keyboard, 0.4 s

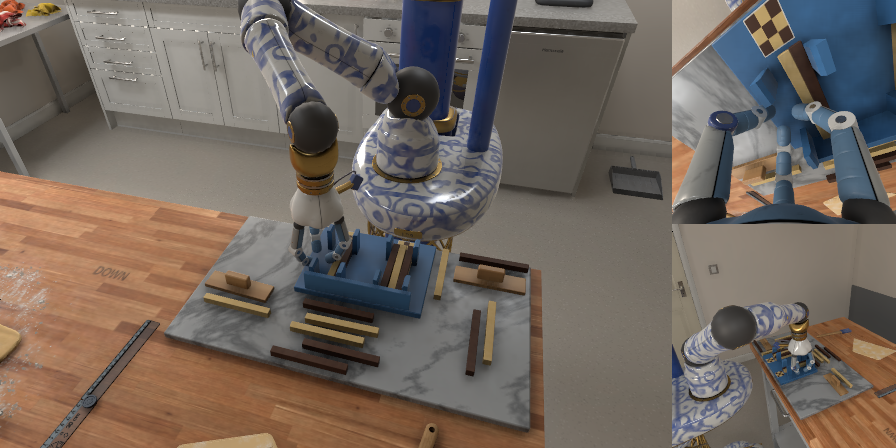R -46 582 639, -1 100 1, 21 1 -98, 23, tips 0 -20 146, 17 10 146, -17 10 146. Base. Camera 625, -2 63 78, 100 3 0

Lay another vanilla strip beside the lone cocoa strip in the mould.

> d2 r17 s1 q1 z3 thumb 0 -1 0 index 2 1 1 middle -1 1 0
